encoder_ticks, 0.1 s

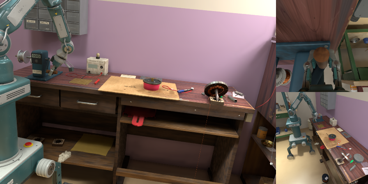R joints 19 37 120 41 45 -150, 414 -35 51, -5 50 -86, -99 -11 -1, 21. Base. Camera -859 -819 435, 94 18 -31, 21 -97 9
2259,2465,3410,2510,2560,344,21,0,0,2048

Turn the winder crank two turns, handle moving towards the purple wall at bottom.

2235,2502,3333,2492,2582,396,0,0,0,2048
